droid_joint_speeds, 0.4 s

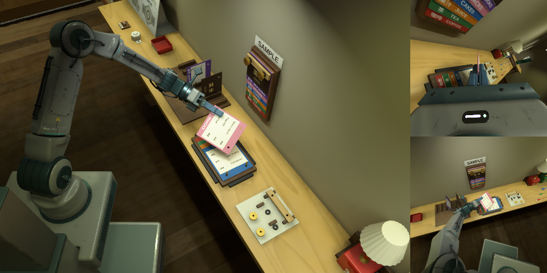R joints 13 46 -34 106 106 -50 -96, 353 -497 139, -44 -84 -31, -60 2 80, 2. Torso joints 471. Base. Camera -407 -466 984, 61 2 -79, 1 -100 -1

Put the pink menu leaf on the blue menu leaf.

[0.35, 0.25, 0.16, -0.41, 0.45, -0.39, -0.80, 1.00, 0.000, 0.000, 0.000, 0.000]
